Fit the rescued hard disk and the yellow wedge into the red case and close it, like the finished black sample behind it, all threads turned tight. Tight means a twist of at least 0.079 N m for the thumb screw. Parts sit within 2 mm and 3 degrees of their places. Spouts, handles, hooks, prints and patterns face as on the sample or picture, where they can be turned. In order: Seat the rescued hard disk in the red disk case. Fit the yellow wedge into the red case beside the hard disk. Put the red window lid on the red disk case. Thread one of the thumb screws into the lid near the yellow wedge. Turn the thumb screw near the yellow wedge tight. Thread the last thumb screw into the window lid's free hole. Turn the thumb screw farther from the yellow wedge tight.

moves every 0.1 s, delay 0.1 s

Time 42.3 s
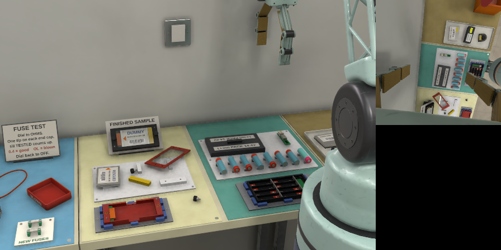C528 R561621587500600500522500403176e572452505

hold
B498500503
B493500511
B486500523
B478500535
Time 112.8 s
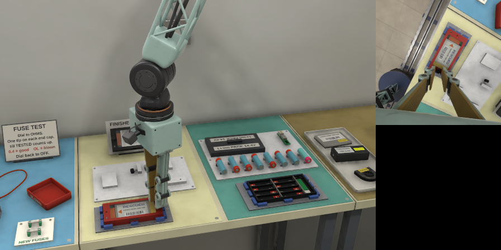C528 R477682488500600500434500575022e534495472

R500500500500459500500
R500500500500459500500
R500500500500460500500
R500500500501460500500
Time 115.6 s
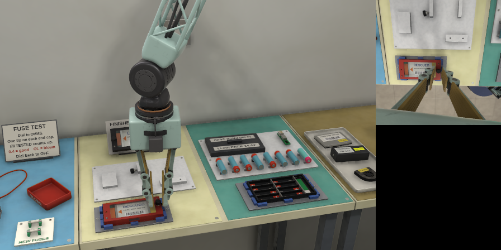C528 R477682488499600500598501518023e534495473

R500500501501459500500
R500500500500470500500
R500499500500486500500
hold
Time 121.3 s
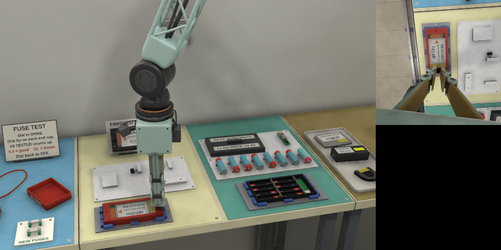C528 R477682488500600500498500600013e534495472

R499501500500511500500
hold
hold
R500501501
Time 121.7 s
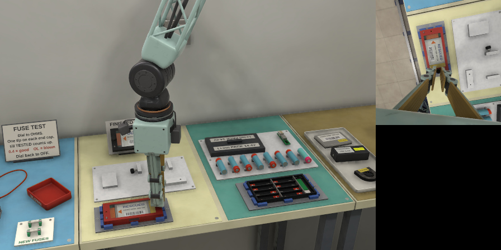C528 R477682488500600500510500600013e534495472

hold
hold
R500501500500500500510
R500501500500500500509
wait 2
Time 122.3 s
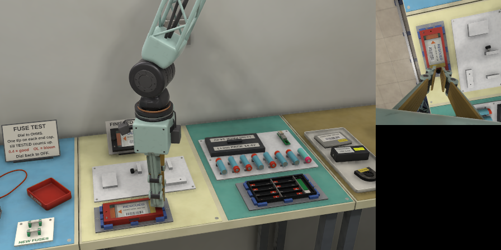C528 R477682488500600500510500599021e534495472

R500497500
R500493500
R498490504500499500500
R494487510500497500500
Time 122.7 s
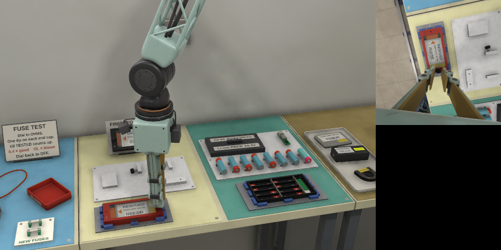C528 R477681488500600500510500599023e534494472

R489488519500493500504
R484492529500489500500
R478499539500486499500
R474504545500484499500
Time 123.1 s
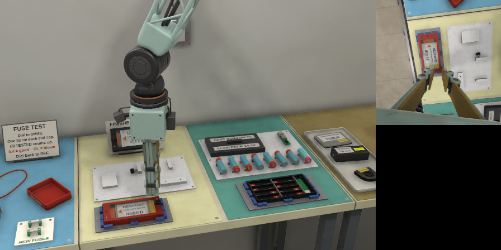C528 R473676496500600500500500600026e536493476

R472506548500483500500
R472506549500482501500
R473506547501483502500
R477506541502485502500
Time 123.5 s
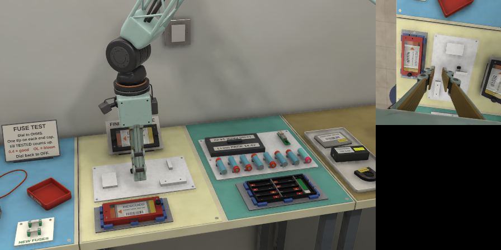C528 R461678515502600498476502597027e532504488

R482505532502488503500
R488504522502492502500
R493501512502495502500
hold
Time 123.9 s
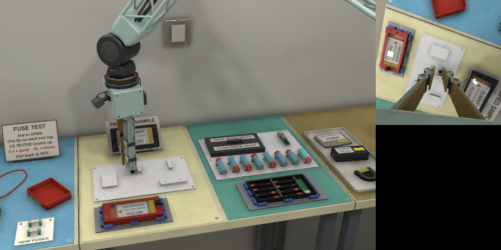C528 R453680529501600499459502591027e529513495

hold
R500500500
hold
hold
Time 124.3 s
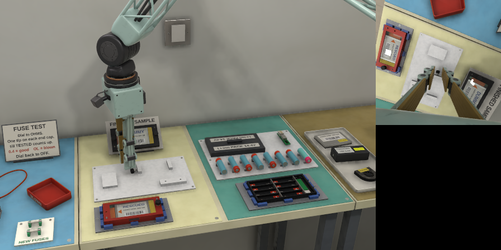C528 R452680530500600500457500590026e529513495

R500500499
hold
hold
hold
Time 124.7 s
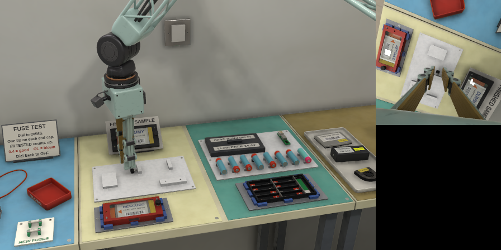C528 R452680530500600500457500590026e530513495

R500503500
R500506500
R500511500
R500513499499500500500
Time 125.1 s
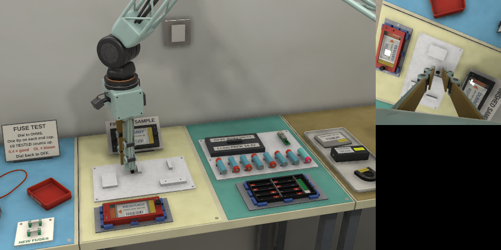C528 R452681530500600500457500590026e529513495

R500514499
R500511500
R500506500
R500503500
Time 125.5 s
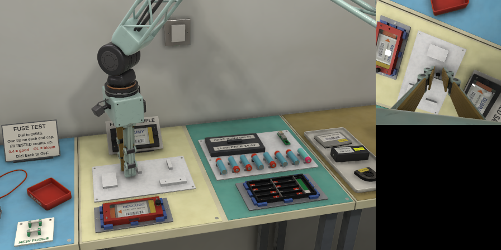C528 R452686530500600499457501590026e527517497

hold
R500501500500499500484
hold
hold
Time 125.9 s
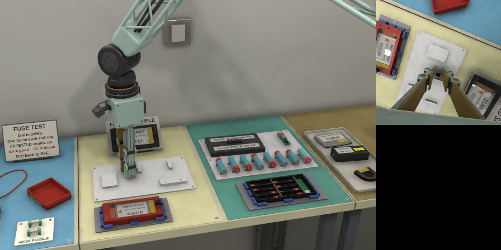C528 R452687530500600499456501590025e527518497

hold
hold
hold
R500495500
R500489500
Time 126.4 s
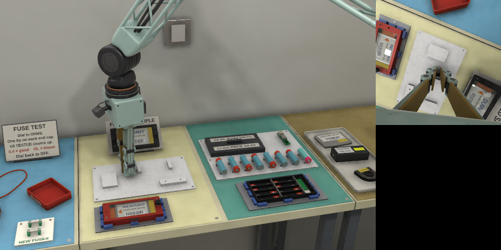C528 R452687530500600499456501590013e527518497

R500481499501498499500
R499477498501495498500
R498476494502486496500
R497480489503476494500
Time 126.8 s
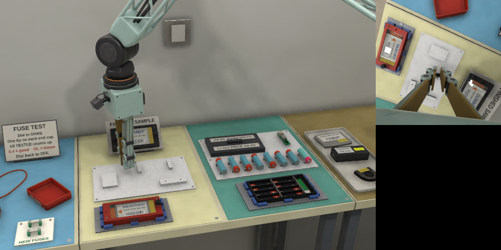C528 R452679529501600501451500587013e529513495

R496488484504466490500
R495494482506458487500
R494499480506454485500
R494500478506453483500
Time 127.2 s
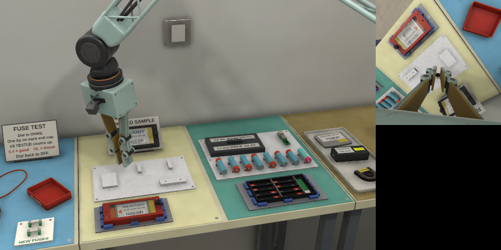C528 R450674523512599510414505551013e526513486

R494500477506453481500
R494500477506454480500
R495501477505455478500
R495502478505455476500
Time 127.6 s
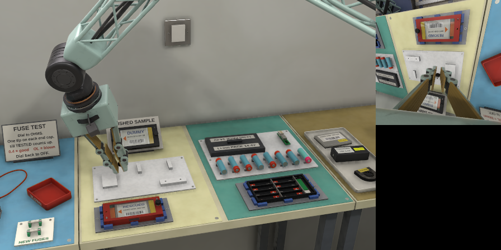C528 R448674513524592529405529487013e517519471

R495501478505457475500
R496501477506458473500
R496502477506459471500
R496503477507461469500
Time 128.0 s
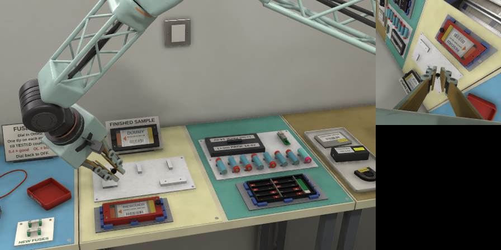C528 R447674504531580552446560441013e510528454

R497502477507463467500
R497502477508465466500
R497503477509467464500
R498503478510468463500
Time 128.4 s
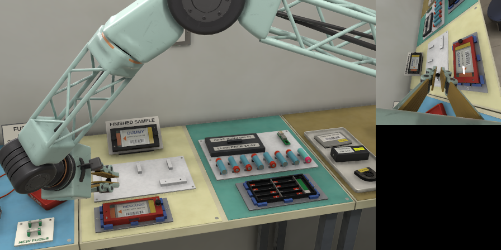C528 R445674493529556578524575438013e504543431

R498504479511471462500
R499503478511473461500
R498504478513475460500
R499504479514477460500
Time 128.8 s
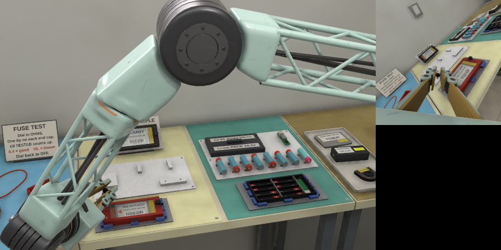C528 R444675485519532593575556465013e502554419

R500506481515480462500
R500506483514484466500
R500508487512488473500
R500509492509493481500
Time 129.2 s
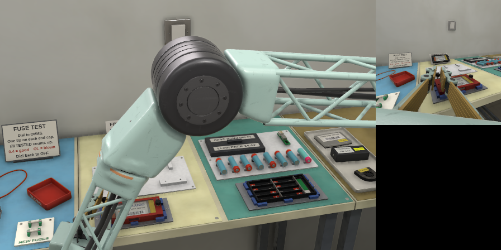C528 R444677477503507600599513496013e501568406

R501509496505497490500
R500507498502499496500
R500504500
R500502501
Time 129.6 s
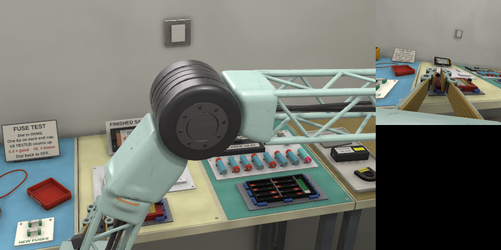C528 R444681476499500600600500501013e500577403

hold
hold
hold
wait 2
R500501500
